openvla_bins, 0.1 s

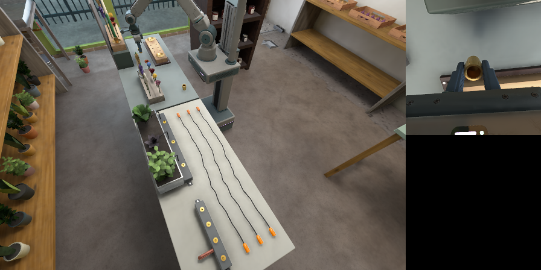R -503 -688 1351, -4 55 83, -40 -77 49, 28. Base. Camera 873, 4 -55 -83

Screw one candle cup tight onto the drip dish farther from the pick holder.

129 115 138 129 111 102 52 128 128 128
